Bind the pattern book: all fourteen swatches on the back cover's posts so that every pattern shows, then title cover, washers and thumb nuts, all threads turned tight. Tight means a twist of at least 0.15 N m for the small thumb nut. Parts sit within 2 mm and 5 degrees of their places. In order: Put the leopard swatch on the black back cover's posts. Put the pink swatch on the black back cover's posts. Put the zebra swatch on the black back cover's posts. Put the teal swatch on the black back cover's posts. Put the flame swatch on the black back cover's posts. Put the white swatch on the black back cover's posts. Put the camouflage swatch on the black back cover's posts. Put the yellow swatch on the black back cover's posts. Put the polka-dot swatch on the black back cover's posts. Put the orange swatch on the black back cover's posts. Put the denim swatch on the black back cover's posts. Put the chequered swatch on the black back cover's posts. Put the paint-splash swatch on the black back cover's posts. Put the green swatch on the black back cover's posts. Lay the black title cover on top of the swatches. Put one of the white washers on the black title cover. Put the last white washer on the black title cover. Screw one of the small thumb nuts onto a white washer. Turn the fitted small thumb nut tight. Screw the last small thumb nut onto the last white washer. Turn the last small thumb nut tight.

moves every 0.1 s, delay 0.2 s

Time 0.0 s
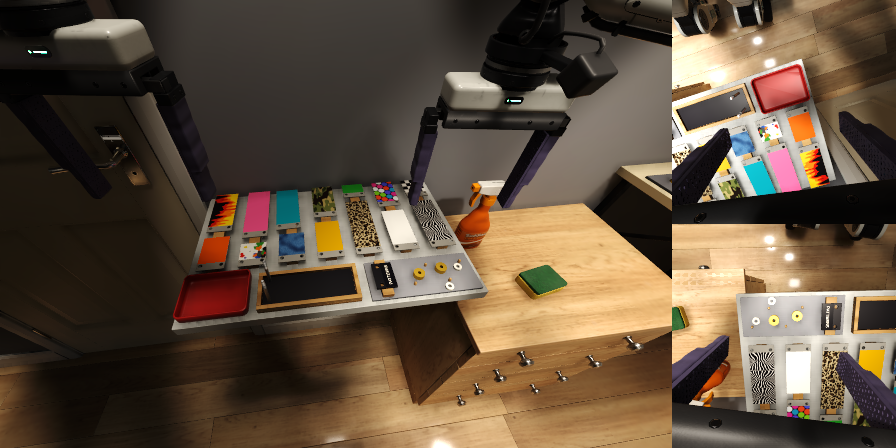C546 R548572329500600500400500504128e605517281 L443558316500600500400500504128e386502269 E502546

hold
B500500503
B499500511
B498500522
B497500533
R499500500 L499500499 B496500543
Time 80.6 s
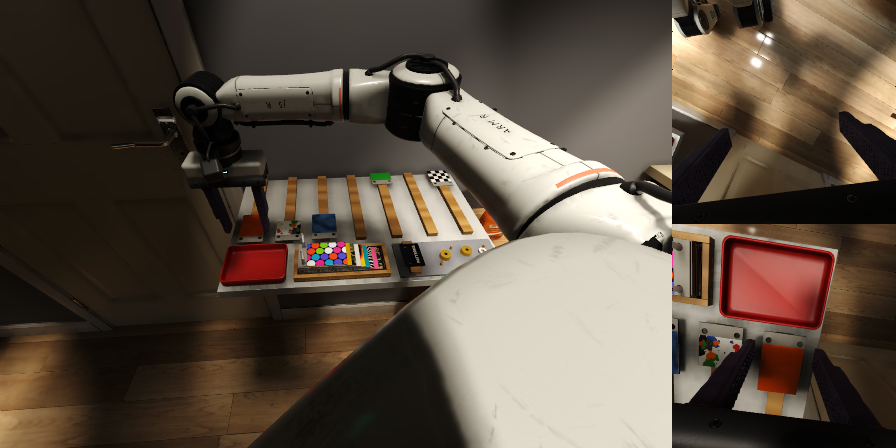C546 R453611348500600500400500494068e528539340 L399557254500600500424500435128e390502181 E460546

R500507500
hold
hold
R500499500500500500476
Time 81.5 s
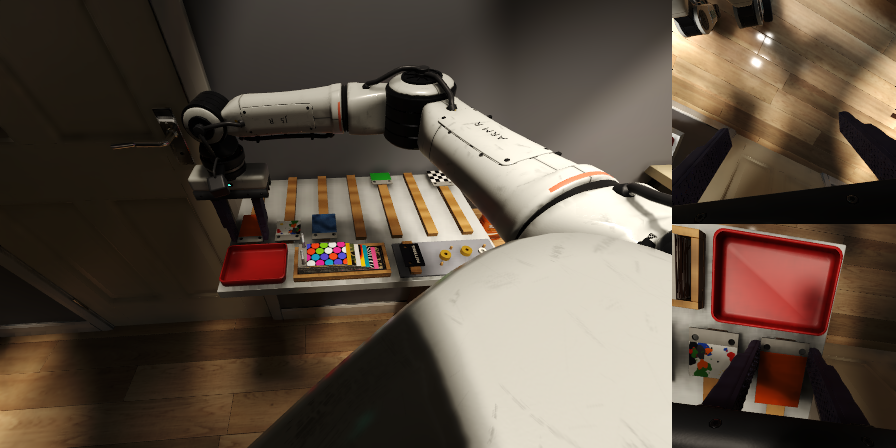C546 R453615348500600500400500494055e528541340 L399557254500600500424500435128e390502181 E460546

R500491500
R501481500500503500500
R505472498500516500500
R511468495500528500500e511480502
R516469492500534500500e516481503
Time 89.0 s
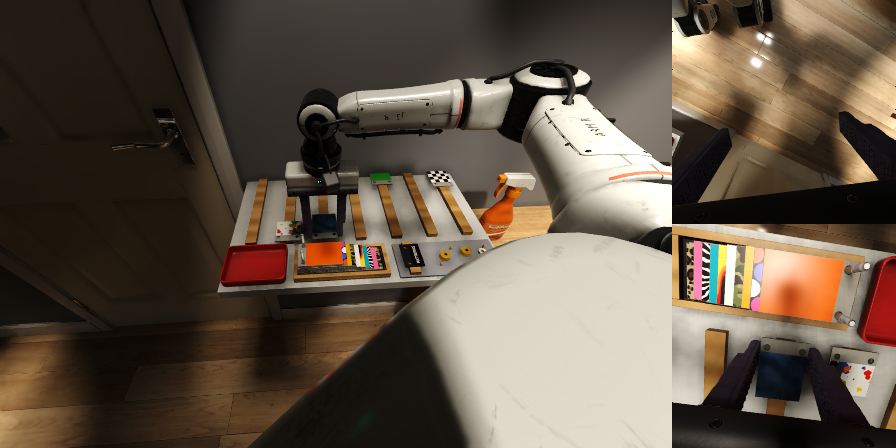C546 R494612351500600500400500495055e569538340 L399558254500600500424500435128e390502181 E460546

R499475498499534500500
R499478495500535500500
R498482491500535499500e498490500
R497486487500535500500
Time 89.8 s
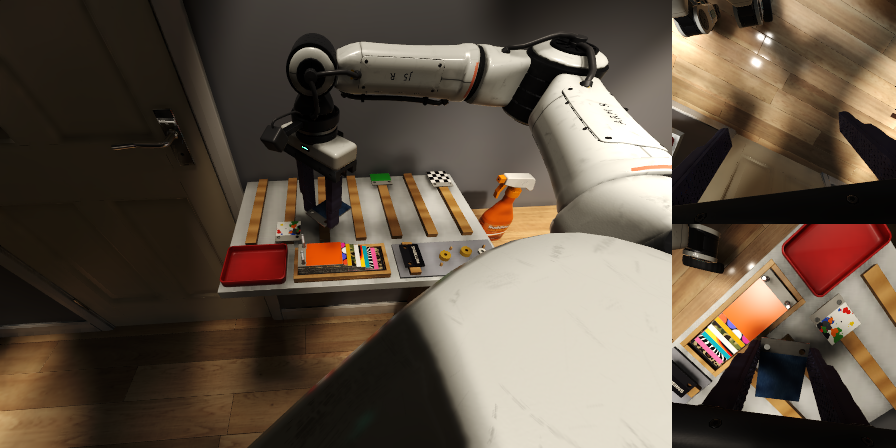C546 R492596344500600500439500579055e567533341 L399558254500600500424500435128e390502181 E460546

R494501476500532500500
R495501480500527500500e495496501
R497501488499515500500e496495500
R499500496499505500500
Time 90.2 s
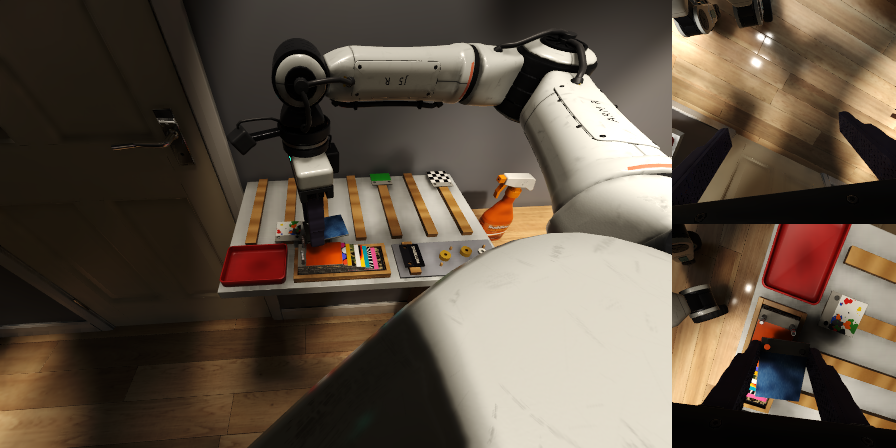C546 R490596333500600500485500599055e564532341 L399558254500600500424500435128e390502181 E460546

R500500500
hold
R499501500
R496502500
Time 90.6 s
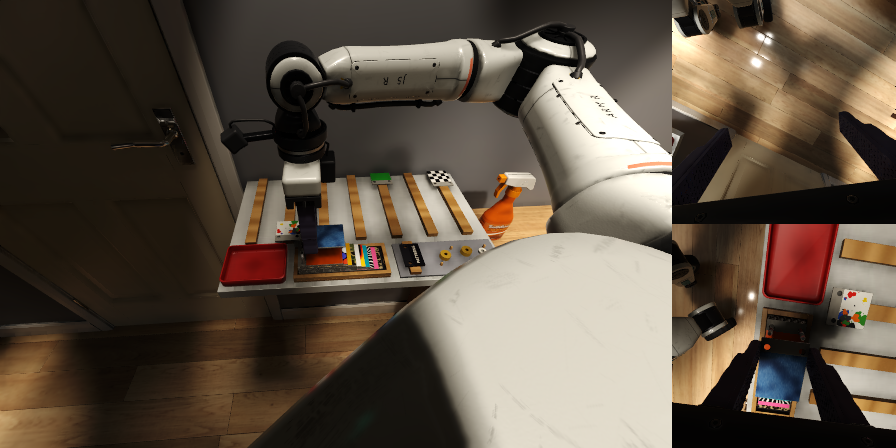C546 R489596331500600499494501600055e563531341 L399557254500600500424500435128e390502181 E460546

R492504500
R493505500501500500500
R496505499
R498504499
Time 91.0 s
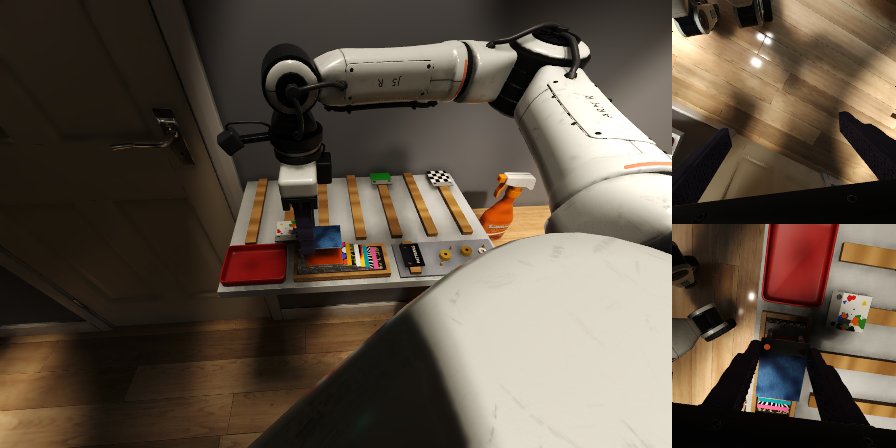C546 R487597331500600500494501600055e561531342 L399557254500600500424500435128e390502181 E460546

R499504500
R500505501
R501506500
R501513500
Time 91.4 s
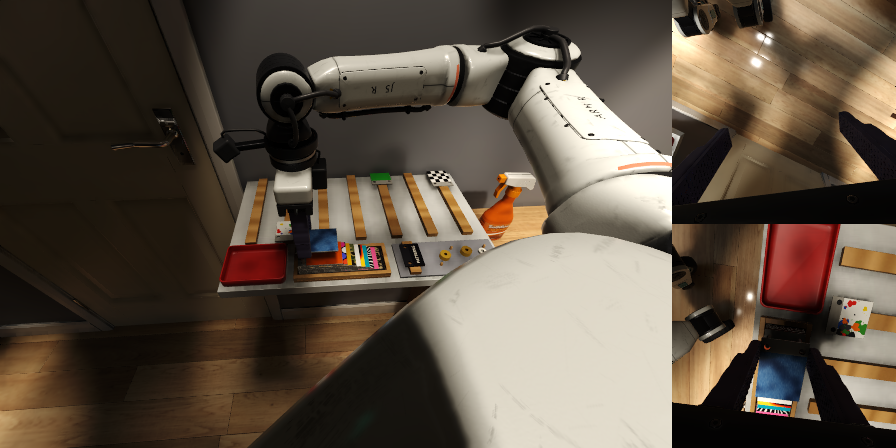C546 R486599331500600500494500600055e560532342 L399557254500600500424500435128e390502181 E460546

R500519500
R500517500
R500511500500500500513
R500505500
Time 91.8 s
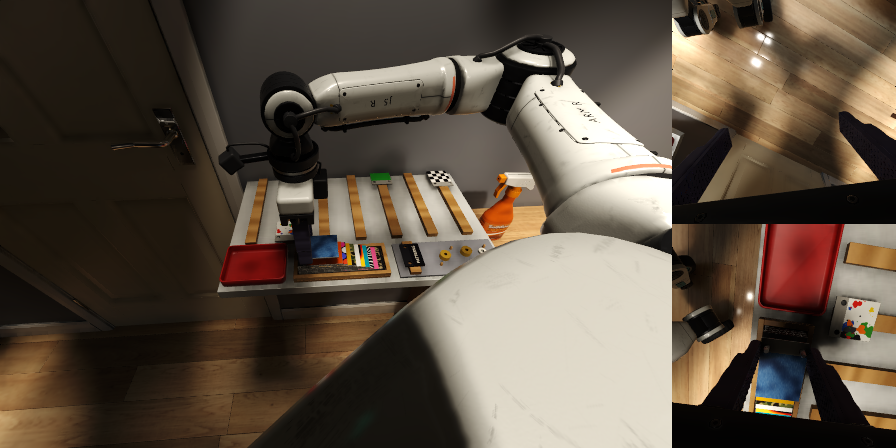C546 R486605331501600500494500600055e560535342 L399557254500600500424500435128e390502181 E460546

hold
hold
hold
hold
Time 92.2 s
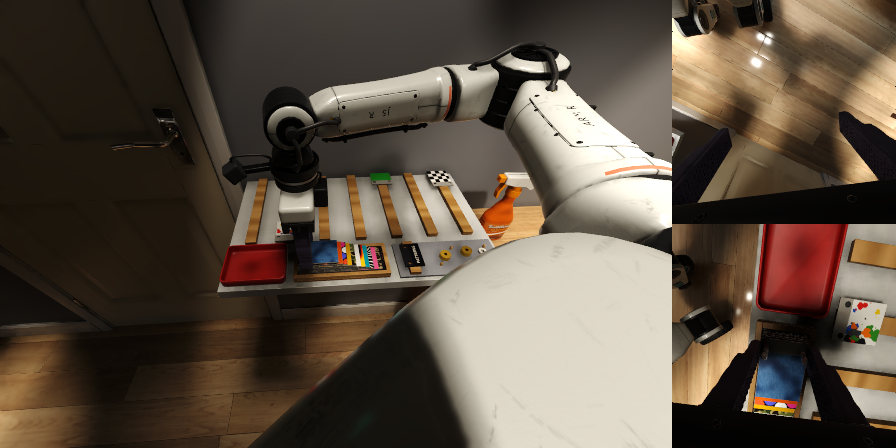C546 R486607331500600500494500600069e560535342 L399557254500600500424500435128e390502181 E460546

hold
hold
R500489500500498500500
R500478500500495500500
R500471501500491500500
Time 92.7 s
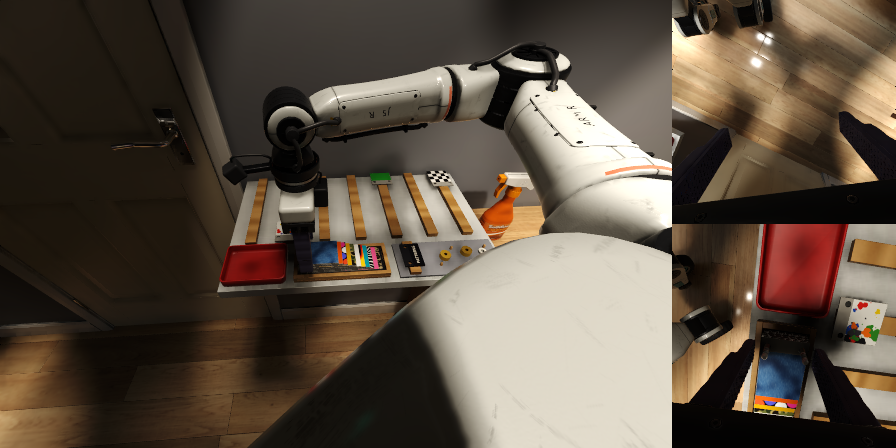C546 R486604331500600500491500600068e560535342 L399557254500600500424500435128e390502181 E460546

R505470504500487500500
R519479515500484500500
R534491526499481500500
R543498533499479500500e542504489
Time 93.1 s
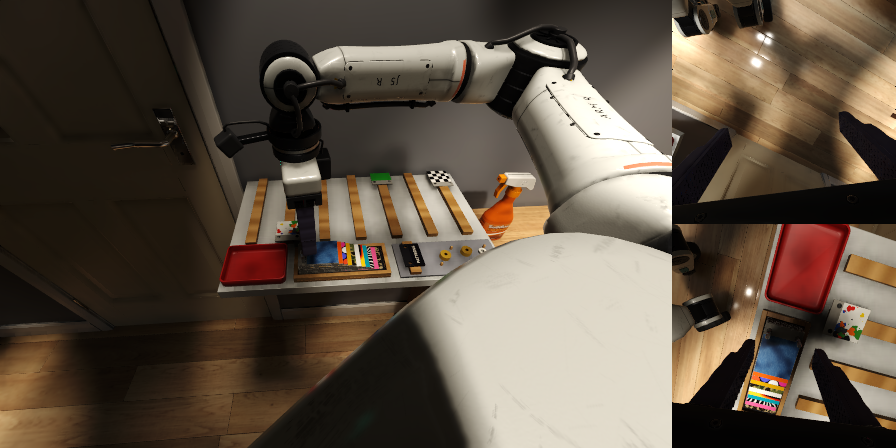C546 R492594336500600500470500595068e565531341 L399558254500600500424500435128e390502181 E460546

R548501536500478500500e544504485
R549502537501478500500
R548502538501477499500
R548501538500477499500
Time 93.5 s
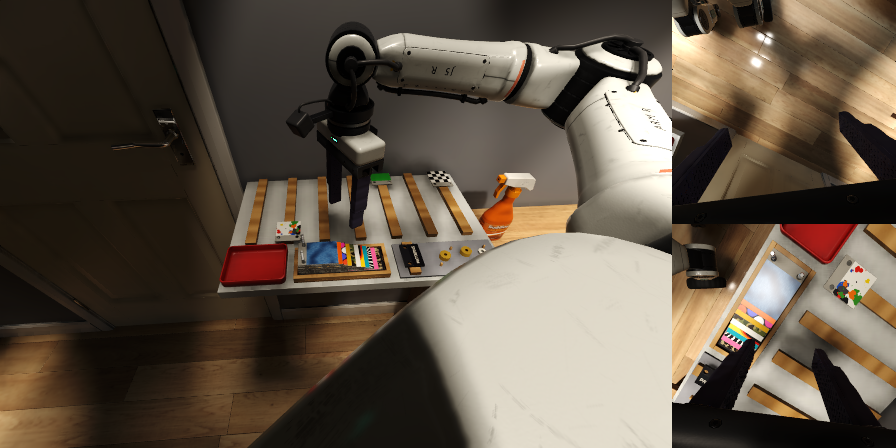C546 R510594350499600500444500583068e584534334 L399558254500600500424500435128e390502181 E460546

R549502537500478499500
R549502537501478499500
R548501538501477499500
R548501538501477499500
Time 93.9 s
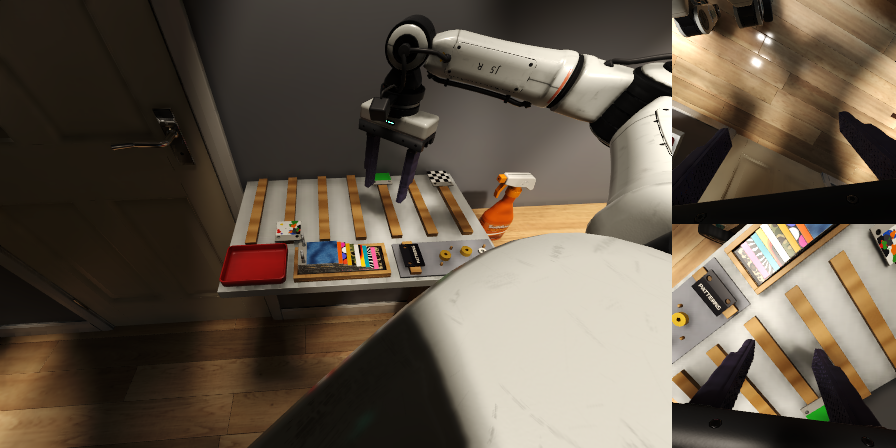C546 R532595367499600500419500559068e596537327 L399557254500600500424500435128e390502181 E460546

R548502538501477499500
R548506537501477499500
R547511536501478500500
R543520535501479500500
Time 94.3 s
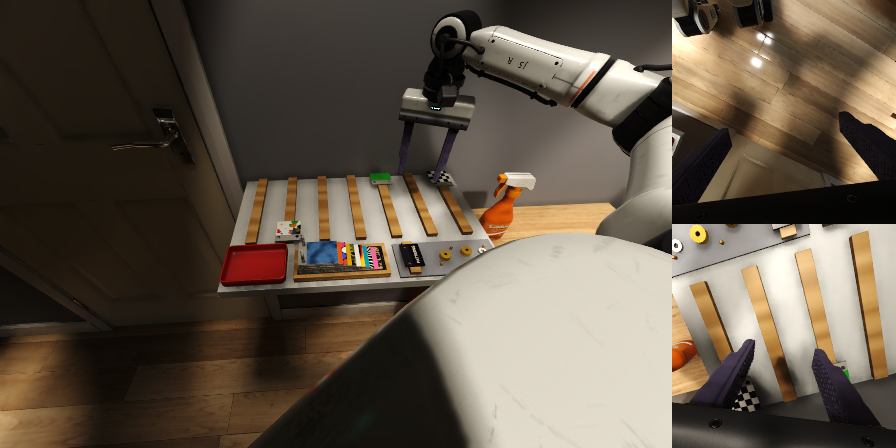C546 R557597385499600499403500523068e600538324 L399557254500600500424500435128e390502181 E460546

R538527531501480499500e492500505
R528525523501484499500e492500506
R518517516501489499500e493501505
R508509509e496501503
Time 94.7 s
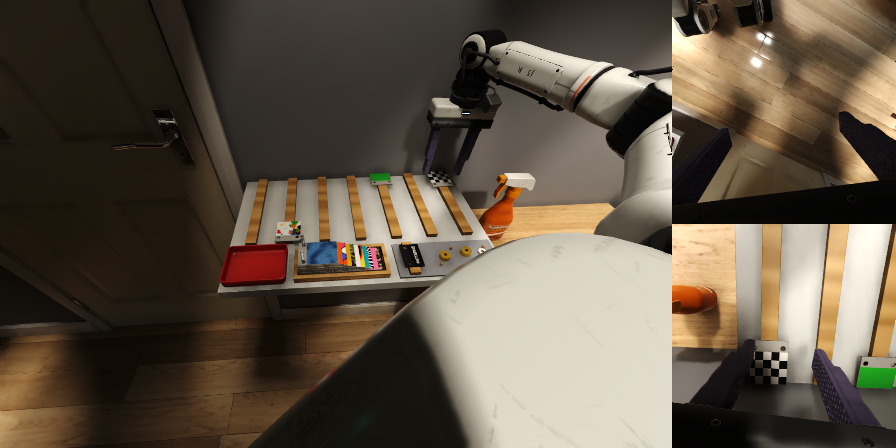C546 R572607397499600499400499497068e598539326 L399558254500600500424500435128e390502181 E460546

R502503503e499500500
Re501500498
hold
R499501500
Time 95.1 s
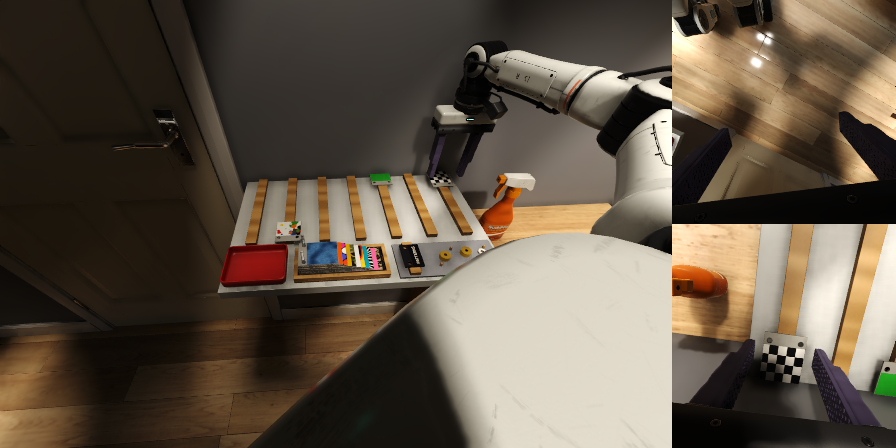C546 R573608398500600500400500494068e597539327 L399558254500600500424500435128e390502181 E460546

R500509500
R500516500
R500516500
R499512500
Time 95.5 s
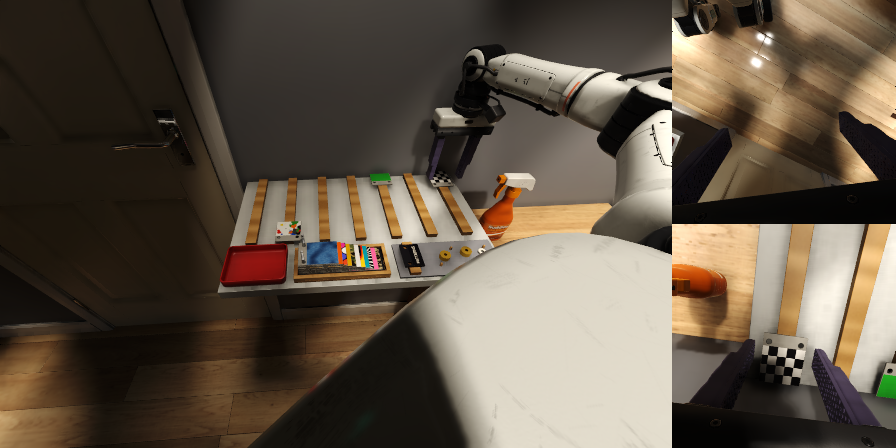C546 R574612398500600500400500494068e597540327 L399558254500600500424500435128e390502181 E460546

R500506500
R500502500
hold
R500500500500500500476
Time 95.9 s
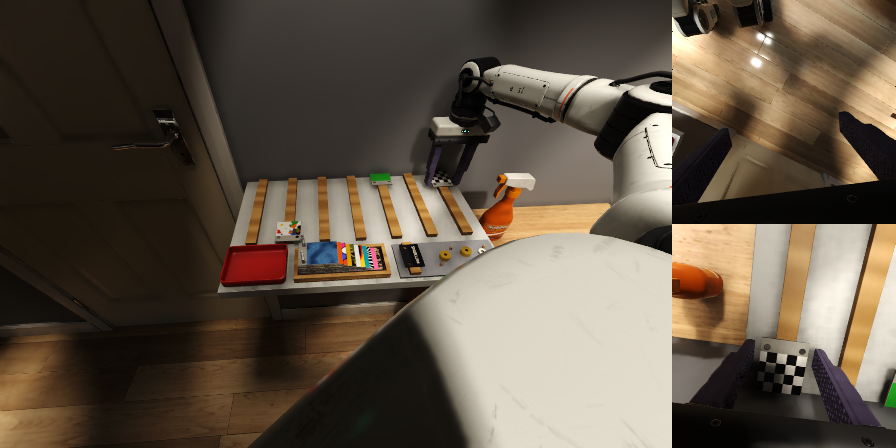C546 R573615398500600500400500494068e597540327 L399558254500600500424500435128e390502181 E460546

hold
hold
hold
hold
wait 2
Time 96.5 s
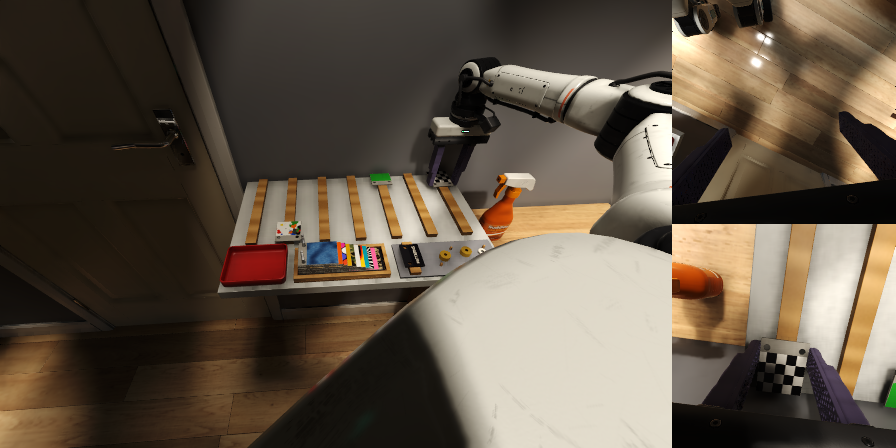C546 R573615398500600500400500494055e597540327 L399558254500600500424500435128e390502181 E460546

hold
R500491500
R497481498500501500500
R487474490500508500500
R476470481500516500500
R467468474500521500500
